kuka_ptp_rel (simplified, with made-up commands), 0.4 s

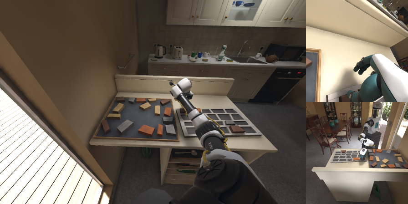R joints 27 51 77 14 -89 60, 442 -668 964, -1 0 -100, 24 -97 0, 49, tips 15 16 124, 24 79 125, 6 80 125, -10 40 66, -21 39 59. Torso joints 348. Base. Head -38 36. Camera 78 -60 1463, 62 -49 -61, -61 -79 2

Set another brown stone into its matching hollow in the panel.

PTP_REL {A1 4.45, A2 -1.91, A3 -2.63, A4 9.76, A5 10.47, A6 -26.72}
GRIP(53.9)
SET_thumb({thumb_x 0.0, thumb_y -3.5, thumb_z 0.1})
SET_index({index_x 0.0, index_y 3.1, index_z 0.0})
SET_middle({middle_x 0.0, middle_y 1.2, middle_z 0.0})
SET_little({little_x -0.2, little_y 0.0, little_z 1.4})
